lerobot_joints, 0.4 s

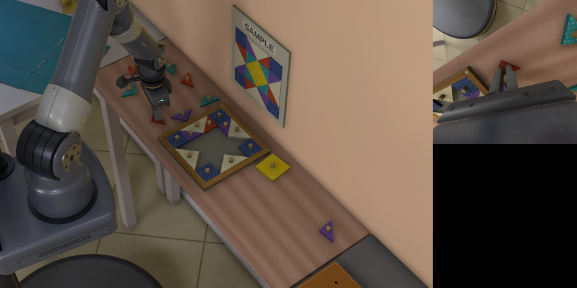R joints -37 53 97 -1 30 38, 395 251 22, 1 0 -100, 2 100 0, 9. Torso joints 532. Base. Camera -40 -1082 1496, 28 59 -76, 90 -43 -1
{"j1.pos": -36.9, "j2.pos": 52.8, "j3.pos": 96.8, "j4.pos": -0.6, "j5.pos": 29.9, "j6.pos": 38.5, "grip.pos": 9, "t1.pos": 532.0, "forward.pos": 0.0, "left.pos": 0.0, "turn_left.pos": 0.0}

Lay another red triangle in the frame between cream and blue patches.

{"j1.pos": -35.7, "j2.pos": 49.2, "j3.pos": 97.3, "j4.pos": -0.6, "j5.pos": 33.1, "j6.pos": 34.8, "grip.pos": 0, "t1.pos": 531.9, "forward.pos": 0.0, "left.pos": 0.0, "turn_left.pos": 0.0}
